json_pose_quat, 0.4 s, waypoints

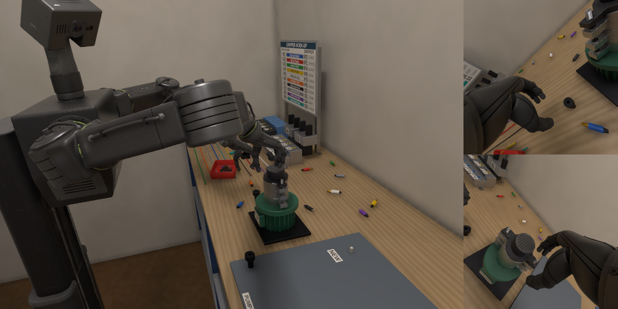R 528 -47 237, 1 0 -100, 98 17 1, 49, tips 13 9 104, 20 69 106, 5 70 106, -8 34 54, -18 32 49. L 518 199 132, -1 0 -100, -100 -7 1, 38, tips 12 -14 104, 20 -64 105, 5 -65 105, -8 -34 56, -18 -33 50. Base. Camera 285 -818 604, 17 91 -37, 97 -22 -9
{"right": {"position": [0.528, -0.047, 0.237], "rotation": [0.004, 0.642, 0.766, 0.002], "gripper": 0.049, "thumb": [0.013, 0.009, 0.104], "index": [0.020, 0.069, 0.106], "middle": [0.005, 0.070, 0.106], "ring": [-0.008, 0.034, 0.054], "little": [-0.018, 0.032, 0.049]}, "left": {"position": [0.518, 0.199, 0.132], "rotation": [0.003, 0.731, -0.682, -0.004], "gripper": 0.038, "thumb": [0.012, -0.014, 0.104], "index": [0.020, -0.064, 0.105], "middle": [0.005, -0.065, 0.105], "ring": [-0.008, -0.034, 0.056], "little": [-0.018, -0.033, 0.050]}, "base": [0.000, 0.000, 0.000]}

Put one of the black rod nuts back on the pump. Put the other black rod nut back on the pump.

{"right": {"position": [0.459, -0.133, 0.204], "rotation": [-0.001, 0.502, 0.865, -0.002], "gripper": 0.038, "thumb": [0.013, 0.013, 0.104], "index": [0.020, 0.064, 0.106], "middle": [0.005, 0.066, 0.105], "ring": [-0.008, 0.034, 0.055], "little": [-0.017, 0.032, 0.050]}, "left": {"position": [0.542, 0.168, 0.066], "rotation": [0.002, 0.742, -0.670, 0.000], "gripper": 0.037, "little": [-0.018, -0.033, 0.049]}}
